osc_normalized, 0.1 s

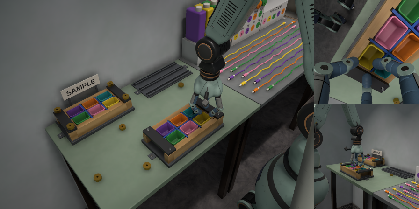R 308 10 880, 2 -1 -100, 100 9 2, 28, tips 0 -24 147, 17 11 145, -18 11 146. Base. Camera -93 534 1496, 59 -46 -67, -65 -76 -5

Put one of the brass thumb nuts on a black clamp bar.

[0.108, -0.054, -0.004, 0.001, 0.006, 0.203, 0.54, 0.000, 0.000, 0.000, 0.000, 0.000, 0.000, 0.000, 0.000, 0.000, 0.000, 0.000, 0.000]
